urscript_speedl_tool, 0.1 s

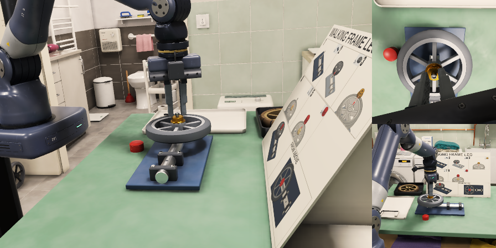R -36 217 790, -1 100 1, 99 1 14, 18. Base. Camera 1170, -2 30 95, 100 7 0

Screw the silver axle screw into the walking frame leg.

speedl(in_tool([0.000, 0.000, 0.000, 0.01, 0.04, -2.08]), a=5)
rq_move(214)
set_base([0.000, 0.000, 0.00])
